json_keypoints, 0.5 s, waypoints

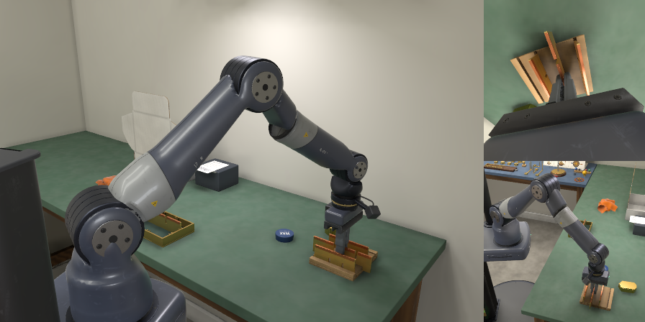R 484 -366 860, 1 -1 -100, -93 36 -1, 3. Base. Camera -490 -441 1412, 89 31 -32, 33 -94 0
{"arm": {"points": [483.1, -365.8, 980.0, 494.8, -370.6, 860.1, 472.9, -362.2, 859.9]}, "base": [0.0, 0.0, 0.000]}

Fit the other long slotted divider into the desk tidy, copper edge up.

{"arm": {"points": [482.3, -355.4, 1041.5, 492.7, -359.5, 921.6, 473.4, -352.4, 921.4]}, "base": [0.0, 0.1, 0.000]}
